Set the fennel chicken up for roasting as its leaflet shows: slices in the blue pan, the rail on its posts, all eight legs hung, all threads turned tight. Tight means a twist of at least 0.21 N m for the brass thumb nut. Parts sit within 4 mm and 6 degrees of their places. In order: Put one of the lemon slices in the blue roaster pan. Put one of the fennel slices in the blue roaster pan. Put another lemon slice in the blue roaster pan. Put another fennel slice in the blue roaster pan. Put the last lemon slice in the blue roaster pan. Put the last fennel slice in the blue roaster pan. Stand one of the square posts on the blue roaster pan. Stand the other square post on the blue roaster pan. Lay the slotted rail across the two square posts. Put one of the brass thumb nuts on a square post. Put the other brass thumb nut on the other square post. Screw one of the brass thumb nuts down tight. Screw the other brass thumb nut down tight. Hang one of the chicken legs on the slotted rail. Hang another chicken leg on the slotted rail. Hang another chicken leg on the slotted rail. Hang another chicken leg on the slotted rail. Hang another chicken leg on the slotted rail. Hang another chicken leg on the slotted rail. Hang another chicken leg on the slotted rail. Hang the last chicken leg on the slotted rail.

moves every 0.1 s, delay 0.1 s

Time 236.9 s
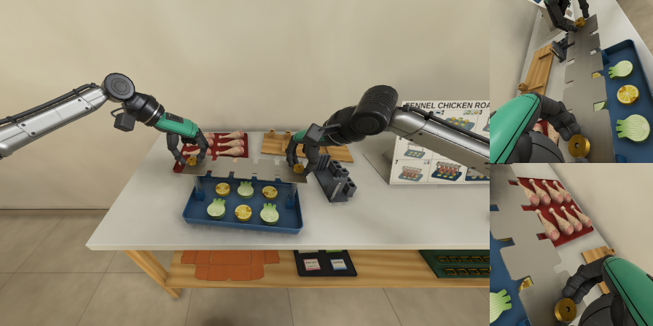C541 R539579336501600499446501584032t514523625i524570625m506570625r490542557l478542552e618548266 L464579343499600500408499460031t516476624i524430625m507430625r491459557l478459552e391543271 E500534

R500500500500446501500t501503500i500499500r500499508l501498505 L500500500500447499500t499499500i500499500m500501500r499500507l501502505
R500500500499446502500t501507500i500495500m500496500l501499505 L500500500500447500500t499495500i500503500m500505500l500501505
R500500500499445501500 L501500499500446500500i500505500
R500499500499445501500t500506500i500495500m500496500l500500502 L501500500500445501500t500495500i500503500m500505500
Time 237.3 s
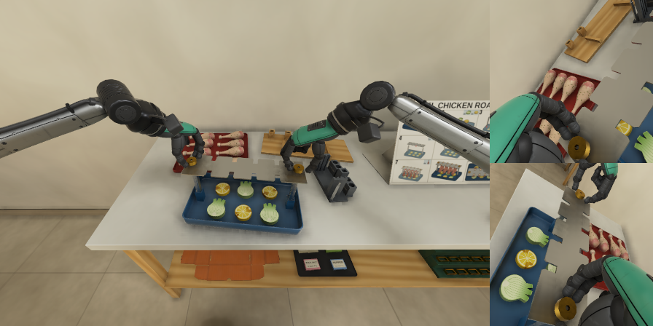C541 R539579336501600500403501524030t515525625i524570625m506570625r490540565l479539557e614551270 L464579343500600499460500408030t515476624i524429625m507431625r490460565l479461558e388540268 E500534

R499500500500445501500i500495500m500496500e464497534 L501500500500444501500t500496500i500503500m500505500r500500501e528497530
R499499500500472500500t499500500m500496500 L500500500500472501500t500501500i500503501
R499499500499515499500t499504499i500499500m500499500r500500499 L500499500500516501500m500500499
R500500499499547499500t499510497i499498499m500499499r500500497l500500498 L499500499500546501500t501498499i500499500m500502499
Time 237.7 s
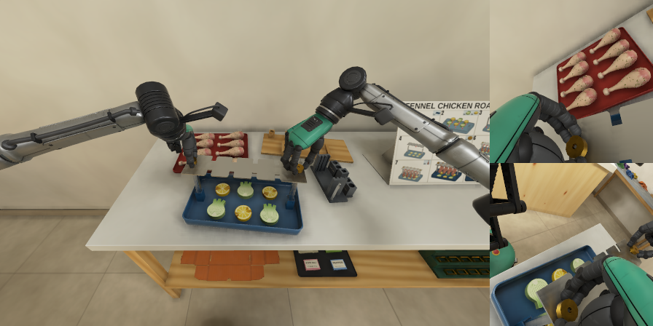C541 R539579336499600501408500460022t516527625i524564626m506565625r490540566l479539559e602551281 L465580343501600501524500403023t514473625i524434625m507435626r490460566l478461559e395540276 E500534

R500499498500556500500t500512496i499497498m500498498l501500497 L500499498501555500500t501493499i500501499m500503499r500500499
R500499499501556500500m500496498r500500497 L500498500501556500500t501489498i499503499m500506499r500500497l501499498
R500499500501555500500t502510498i499495499m500494498r500500497l501501497e524489474 L500499501501555500500t500489498i499504499m499507498e494500492
R500499501501554500500i499494499r500500497 L499499501501554499500r500500497l501499497
